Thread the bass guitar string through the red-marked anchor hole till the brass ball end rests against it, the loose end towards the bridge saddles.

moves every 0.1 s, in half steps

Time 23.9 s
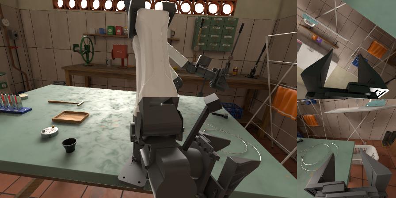C519 R551548312597521512514493401075 L617550459591525467522538590075

L500500500500500500495
L491504492501502511500
L474512478505504528491
L454516455509510548500
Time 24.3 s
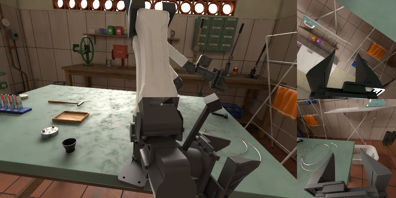C519 R551548312597521512514493401075 L616552457589530466522538590062

L438506431514518557489
L425502413520526565500
L411512401531532574489
L399530394541536581500
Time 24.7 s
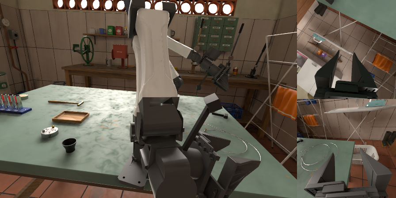C519 R551548312597521512514493401075 L609547440572551454530538588040

L393538391551540582489
L392544395559540578500
L393546401566542571496
L396552407574544564500
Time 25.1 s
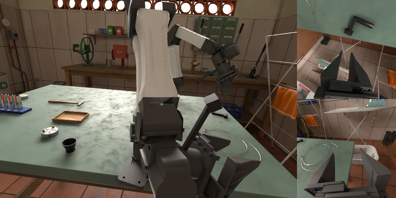C519 R551548312597521512514493401075 L596551419538580455542528586025

L397554411579550555500
L403558416581550547500
L411560423581550538500
L420560436576546532500
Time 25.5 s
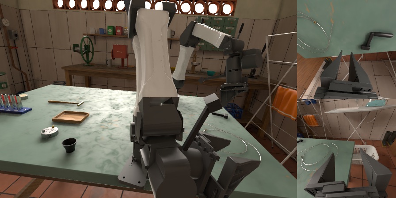C519 R551548312597521512514493401075 L584559399511597476559513580025

L434556448567542524500
L449550461555534516500
L464542468542526510500
L478530483530520505500
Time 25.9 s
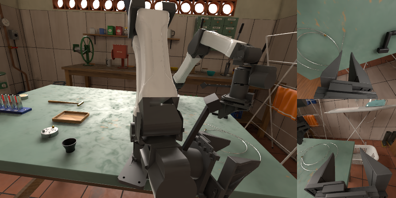C519 R551548312597521512514493401075 L576566387501600495570503571025

L488518495
hold
L498504514514506499500
hold
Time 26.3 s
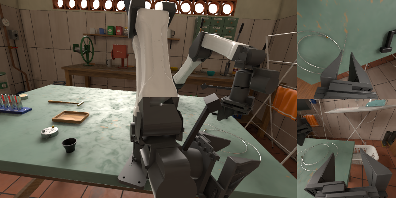C519 R551548312597521512514493401075 L575567387500600500572500569025

hold
L502514507508504499491
L507538495505500497500
L510562485503496497500
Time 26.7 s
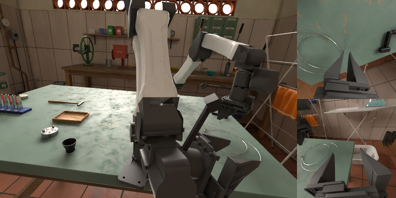C519 R551548312597521512514493401075 L575567387500600501572500569016

L513576479
L511584478
L509582484
L508574491
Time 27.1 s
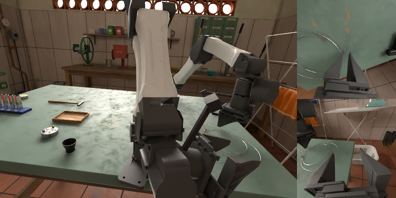C519 R551548312597521512514493401075 L576574384500600501572500570016

L505566497504496495500
L503558503505496497500
L502552504
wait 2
L503548505505496497484
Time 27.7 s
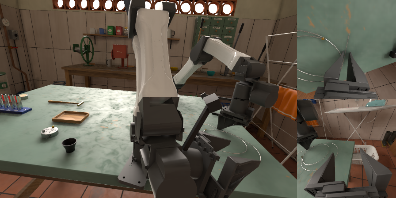C519 R551548312597521512514493401075 L576577384500600500572500570016

hold
hold
hold
hold
hold
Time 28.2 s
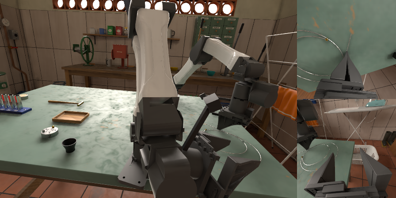C519 R551548312597521512514493401075 L575577383498600498571502570000

R496502517492486506500 L497502503501496498500
R492500533485472514496 L487464494494496500500
R489494543477458517500 L481450491493494502500
R486488549467446519497 L477446490492494503500
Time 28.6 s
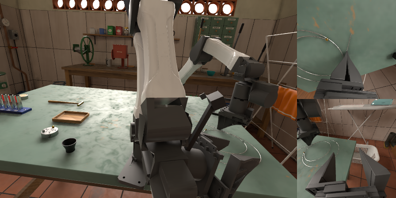C519 R551548313595526519523487404068 L575576383498600499571502570000

R482488561462438520500 L474442490492492503500
R478490568459430520496 L471438488
R473490574452420519500 L466434487490494505500
R467486575443414517495 L462434486490494505500
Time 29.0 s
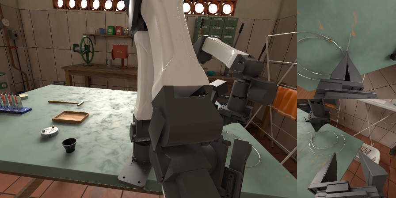C519 R550546319584540537550470419059 L572574383497600499570503572000

R463486576436404513500 L459432486489492506500
R457488580430396511494 L458432487489492506500
R453490581425388507500 L455432488489490506500
R449488580421382500495 L452432488489490506500
